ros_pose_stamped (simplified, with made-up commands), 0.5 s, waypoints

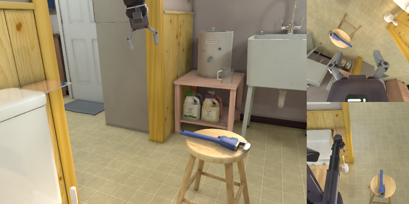R 141 688 1040, 15 -11 -98, -48 86 -17, 70. Camera -566 349 1120, 86 38 -32, 40 -92 -3
pose: {position: {x: 0.1414, y: 0.6884, z: 1.0402}, orientation: {x: -0.251, y: 0.963, z: -0.074, w: 0.058}}
gripper: {position: 0.0698}

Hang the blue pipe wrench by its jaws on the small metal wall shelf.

pose: {position: {x: 0.3130, y: 0.6649, z: 1.0520}, orientation: {x: -0.486, y: 0.851, z: -0.194, w: 0.041}}
